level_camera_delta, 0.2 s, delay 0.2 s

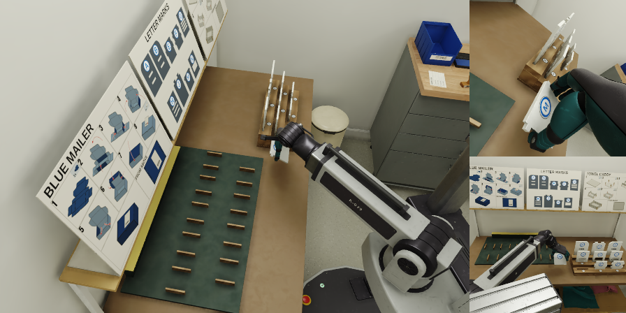R 196 1029 962, -8 100 4, 17 -2 99, 81, tips 15 1 122, 21 98 121, 4 95 123, -12 95 119, -28 94 102. Base. Camera 1139, 2 75 67, 100 -3 0

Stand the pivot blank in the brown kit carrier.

R557474597509500538485t501515501i500496501m500493500r500500500l500500500 B500500500
